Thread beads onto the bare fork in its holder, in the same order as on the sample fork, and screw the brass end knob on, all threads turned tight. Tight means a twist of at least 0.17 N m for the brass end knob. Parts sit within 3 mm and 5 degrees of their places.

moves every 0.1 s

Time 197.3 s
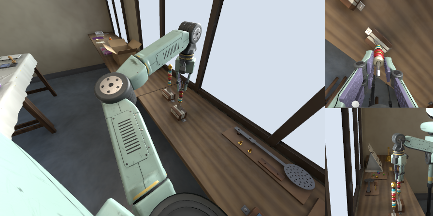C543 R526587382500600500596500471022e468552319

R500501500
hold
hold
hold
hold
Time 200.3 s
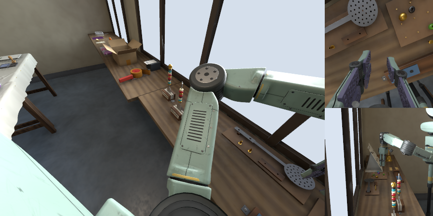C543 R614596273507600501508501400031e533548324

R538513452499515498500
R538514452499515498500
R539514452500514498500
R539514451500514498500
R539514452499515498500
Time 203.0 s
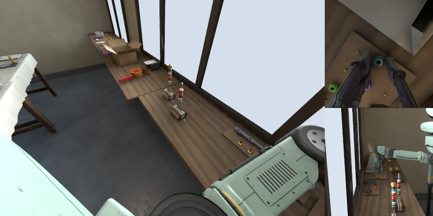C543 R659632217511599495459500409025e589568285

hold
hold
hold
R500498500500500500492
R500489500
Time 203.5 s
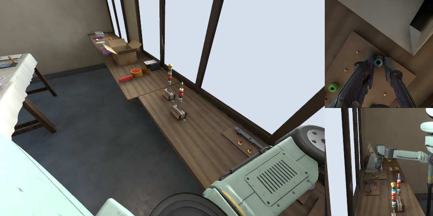C543 R659632217511599495459500409019e589568285

R500478501
R498467504
R493461508
R482460521500496500500
R471464536500492501500
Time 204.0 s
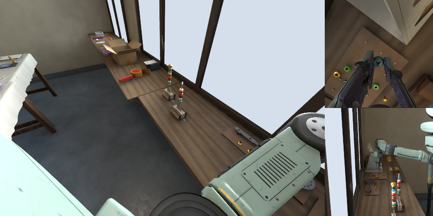C543 R655614222512599495461500408019e584559290

R464473546500488501500
R461481549500485501500
R460485551500483501500
R459485553500482501500
R459486551500483502500
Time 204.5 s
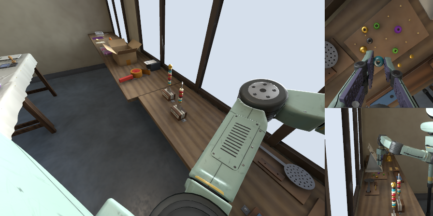C543 R634602248513599498488500401019e561551312

R460486551500483502500
R459486552500482501500
R458485552500482501500
R459485552500482501500
R460486551500483501500e441494512
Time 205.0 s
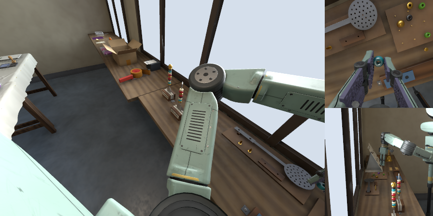C543 R611594276513599502521499402019e530548325

R459486552500483501500
R459485552500482501500
R459485552500482501500
R459485552500482501500
R459485553500482501500
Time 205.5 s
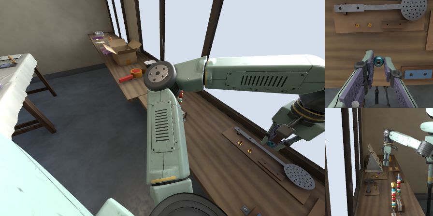C543 R591587301511599505548499412019e498548327

R460486552501483501500
R459486552501483501500
R460485551500483501500
R460485552500483500500e467497487
R459486553501482500500e471496487
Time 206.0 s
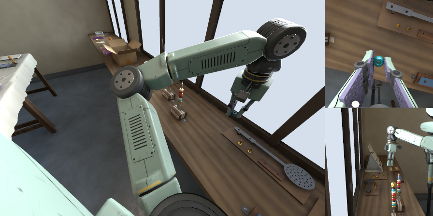C543 R567578332508599508575499434019e477548322

R458485553501482501500
R460486551500483501500
R460486551500483500500
R460487551501483500500
R460489551501482501500
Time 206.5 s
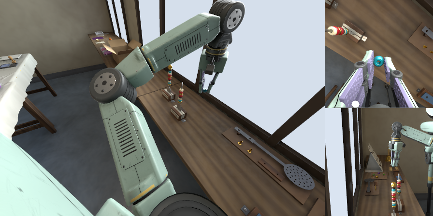C543 R544570360505599510593499462019e468547317

R463492549501483501500
R468496542501486500500
R473499535501490501500
R480501526501495501500
R486502519
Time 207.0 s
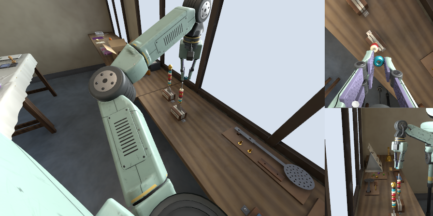C543 R527568380502599511599500484019e468546316

R493502510501499500500
R499501503
hold
hold
hold
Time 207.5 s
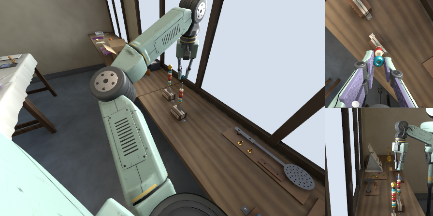C543 R526568383502599512599500484019e468547317

R500505498
R499510496
R499511497
R500510499
R500509500
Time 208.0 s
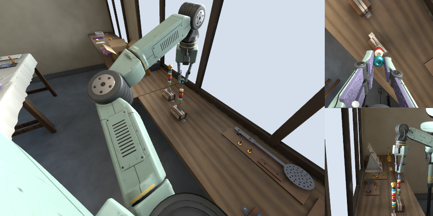C543 R526573382502599512599500484019e466549316

R500509500
R500510500
R500512500
R500516500
R500518500
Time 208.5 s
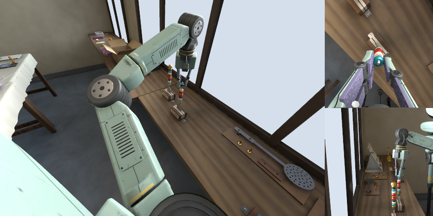C543 R526580382502599512599500484019e464552316

R500515500
R500509500500500500510
R500504500500500500508
hold
hold
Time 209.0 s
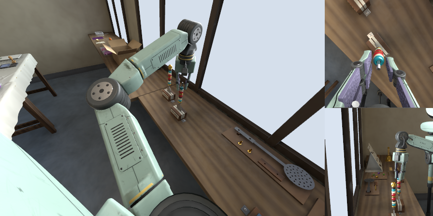C543 R526584382502599512599500484027e463555316

hold
hold
R500487500
R501473500
R504461496500497500500
R510459489500493500500
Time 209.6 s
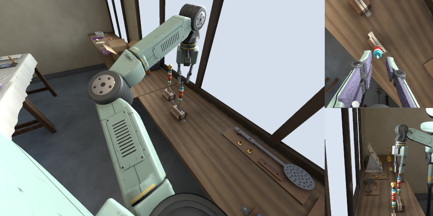C543 R527571380502599512599500488027e466549316

R523470475500489500500
R536486461500486500500
R542497455499484501500
R543502454498484500500
R543503452498484500500
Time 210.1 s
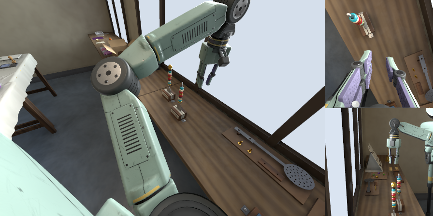C543 R545565361498599511599500512027e472540316

R543502451498484499500e519483499
R544502452499484499500
R545503452498483499500
R543503453498484499500e532496509
R544502452498484499500e536500511
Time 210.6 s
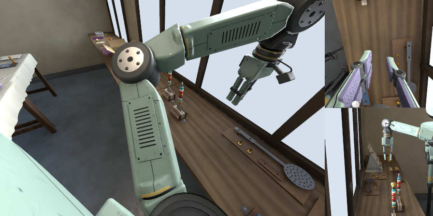C543 R571567333496600508590500544027e486533317

R544502453498484499500e540502511
R544502452499484499500e542499507
R543503452499484499500e545501506
R543502453499484499500e546500502
R543502454498484498500e548502500
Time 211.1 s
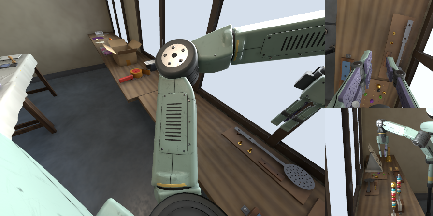C543 R595568307495600505572500569027e510532320

R542502454499484498500e551507499
R543503453499484498500e553506494
R544503452499484498500e551500487
R543502453499484498500e552503485
R543501453499484498500e550502480
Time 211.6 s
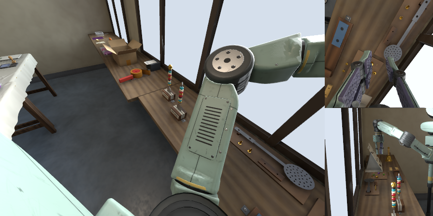C543 R619569281496600502548500588027e539534315

R544502452499484498500e548499474
R543503453499484498500e549506473
R542506453500484498500e547509471
R541514456500484498500
R532530466500484498500
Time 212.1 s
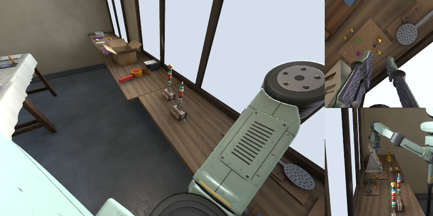C543 R641573256497600501519500598027e565536299

R521546479500484498500
R510558491499484497500
R503564498499484497500
R500562502500487498500
R500558502500491499500
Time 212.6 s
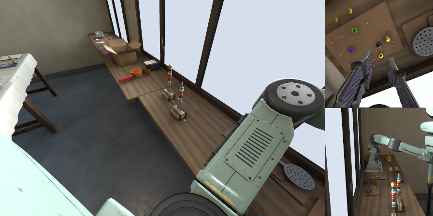C543 R645605252499600501492499600027e570546301

R500552502
R499542501
R499530500
R500522500
R500511500
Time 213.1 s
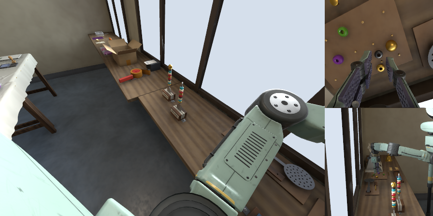C543 R645624252500600500490500599027e572556304

hold
hold
hold
hold
R501509501
R501517501500501500500
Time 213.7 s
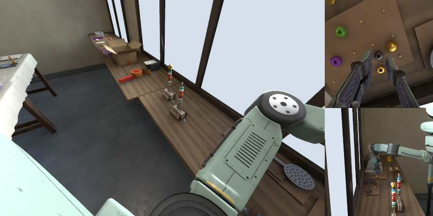C543 R645626252500600500490500600027e572557305

R500518500500502500500
R500515500
R500511500
R500507500
R500503500
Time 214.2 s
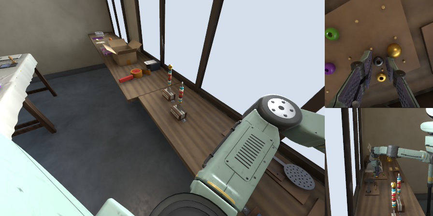C543 R645633252500600500492500600027e573560305

R500501500
R500500500500500500485
hold
hold
hold
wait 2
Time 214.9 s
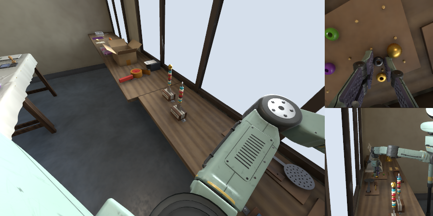C543 R645633252500600500492500600019e573560305

hold
hold
hold
R500500500500500500492
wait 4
R500490500
R500478500
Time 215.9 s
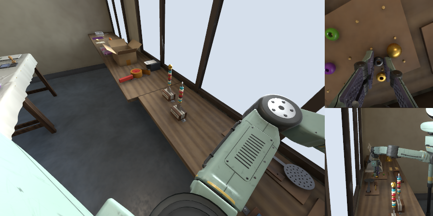C543 R645631252500600500492500600019e572559305

R498467503
R493461507
R482459519500503500500
R472462532500507500500
R463469542499512501500
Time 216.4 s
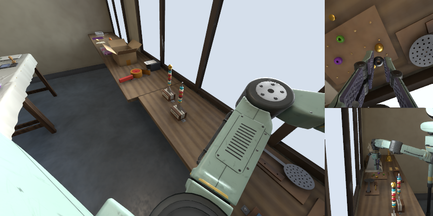C543 R638611260501600501497500600019e562549310

R459478545500515501500
R458482546500517501500
R458483546500517501500e451503524
R457483548500517501500
R457483548500517501500
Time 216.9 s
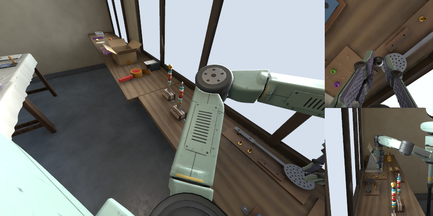C543 R615600285501600500527500596019e534548324

R457483549500518501500
R457483548501518501500
R458483547501517502500
R458483547500517502500
R458483547500517501500e453495496
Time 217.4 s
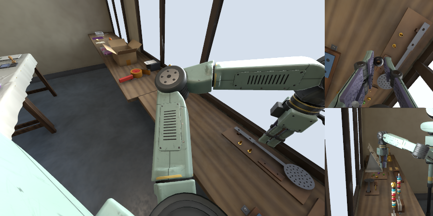C543 R592590311501600500556500583019e506552329

R457483547500517500500e453494493
R458482547500516501500e458492490
R459483547500516501500e464494490
R458482547501517501500e466490487
R457482548501517500500e470491487
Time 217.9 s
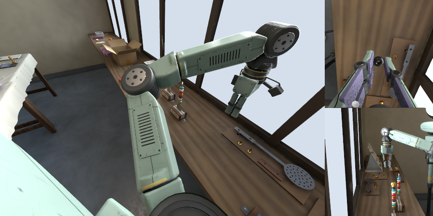C543 R568580336500600500579500561019e483548324

R457482548501517500500e476496490
R457483548500517501500e481491488
R457483548500517501500e487490490
R457483548501517500500e491497495
R459487547501517500500e495501498
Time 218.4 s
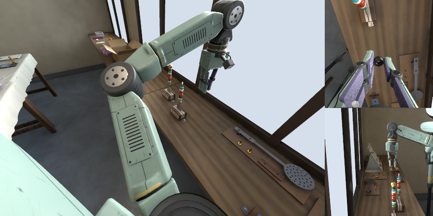C543 R547571359501600499593500536019e474545319

R461492545501516501500e499493496
R466496539501513501500e500491495
R472498531501509501500
R478501525501505501500
R486502517501502500500
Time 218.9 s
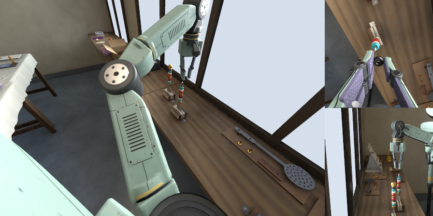C543 R527568381500600499599500512019e474543318

R494501509
hold
hold
R500501500
hold
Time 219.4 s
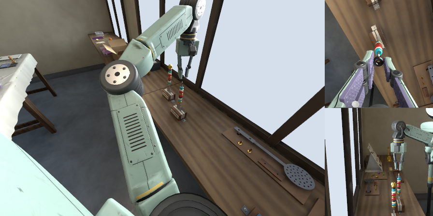C543 R526568383500600500599500511019e474543318

R500506498
R501511497
R501513497
R500511499
R500510500
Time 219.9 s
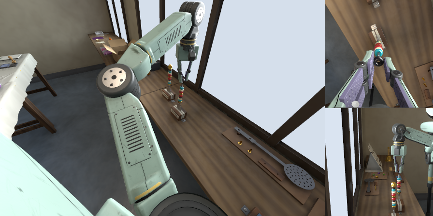C543 R526573382500600500599500511019e472546318

R500510500
R500513500
R500515500
R500513500
R500509500500500500510
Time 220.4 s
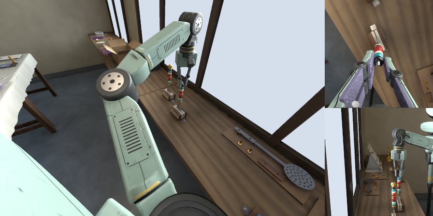C543 R526580382500600500599500511019e470549318

R500504500500500500509
hold
R500500500
hold
hold
R500487500
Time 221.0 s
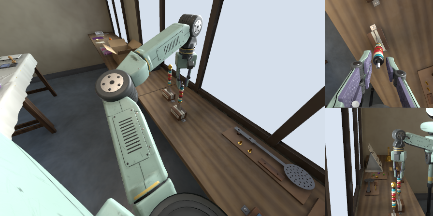C543 R526581382500600500599500511028e469550319

R501473499
R508464492500503500500
R516464484500506500500
R529477471500510500500
R539492460500512501500
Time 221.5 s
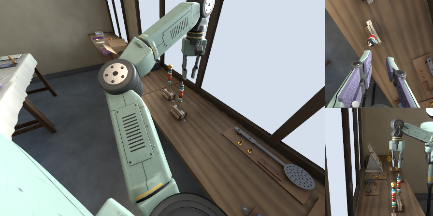C543 R533565375501600500600499503028e474542318

R544501455500513501500
R545503454500514500500
R546503453499514499500
R547502453499514499500
R545502455499514500500
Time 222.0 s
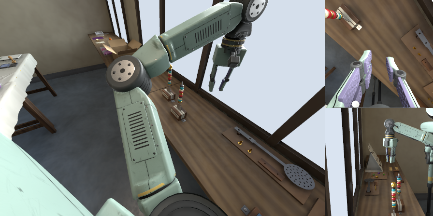C543 R558566350500600501597500477028e481541320

R546502453499514500500e526493505
R546502454499514499500
R546502454499514499500
R545502455499514500500
R545502455500514500500
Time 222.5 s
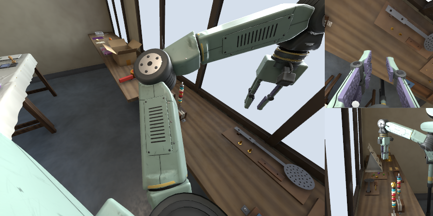C543 R583567325499600500588501452028e499537322

R546502454500514499500
R546502454499513499500e545494496
R545502455499513499500e546494493
R546502454500514499500e550496491
R546502454500514499500e551497488
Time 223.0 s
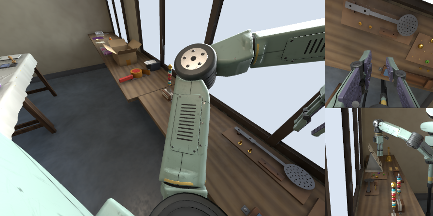C543 R608568300499600500572501431028e525534320

R546502454500514499500e552498484
R546502454500514499500e552500480
R546502455500514499500e552502476
R546502454499514499500e552503471
R546503454499514499500
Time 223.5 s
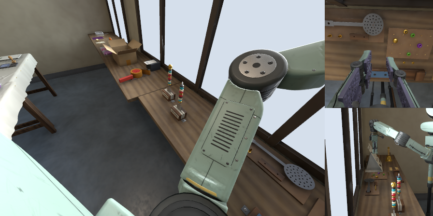C543 R633569275499600500551500414028e554534308

R545506456500513499500
R543512458500513499500
R534529467500514499500
R524547478500514499500
R512559491500514499500
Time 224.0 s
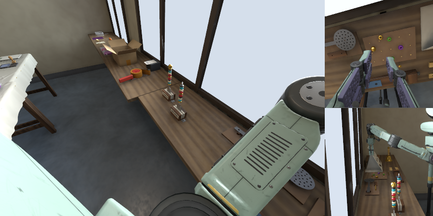C543 R653581255499600500528500404028e575542293

R503563498500513499500
R500564501500511499500
R500560501500508499500
R500551501
R499542501499501500500
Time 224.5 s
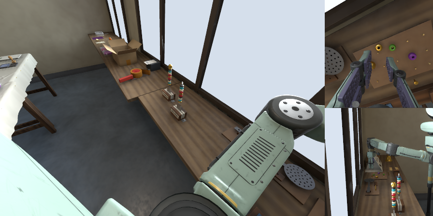C543 R654613254500600500511501401028e577558300

R499531501e500512505
R500521501
R500511500
hold
hold
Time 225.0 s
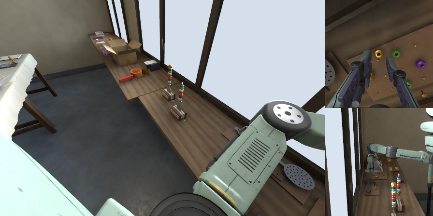C543 R654624254500600500510500401028e577562301

hold
R500500500
R501505500500499500500
R501513500500497500500
R501518499500496500500
R500517499
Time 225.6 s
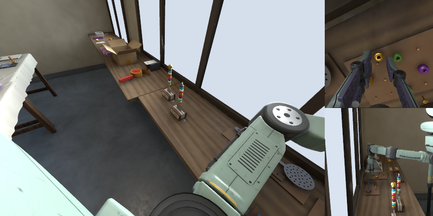C543 R654628254500600500514500401028e577564301

R500513500
R500509501
R500505500500500500485
R500502500
hold
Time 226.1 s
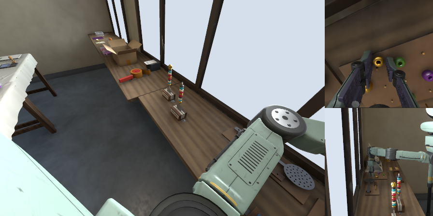C543 R654633254500600500515500401023e577567301

hold
hold
hold
R500494500
R500484500500500500490
